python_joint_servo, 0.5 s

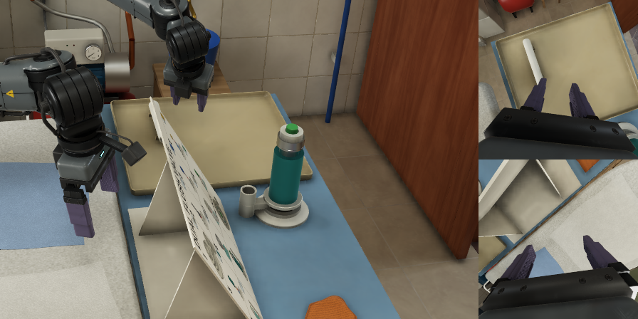R joints 15 -1 -35 92 58 -104 136, 463 -62 241, 6 13 -99, 37 -92 -10, 94. L joints -19 18 8 102 -31 -98 -43, 264 428 133, -23 38 -90, 93 36 -8, 46. Torso joints 686. Base. Camera 1155 -758 1030, -44 69 -58, 81 58 8
right.servo_j([0.258, -0.025, -0.606, 1.598, 1.018, -1.809, 2.378])
right.gripper.move(0.094)
left.servo_j([-0.329, 0.314, 0.132, 1.775, -0.535, -1.708, -0.742])
left.gripper.move(0.046)
torso.move(0.686)
base.move(0.000, 0.000, 0.000)

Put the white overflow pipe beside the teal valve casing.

left.servo_j([-0.391, 0.358, 0.037, 1.643, -0.340, -1.755, -0.406])
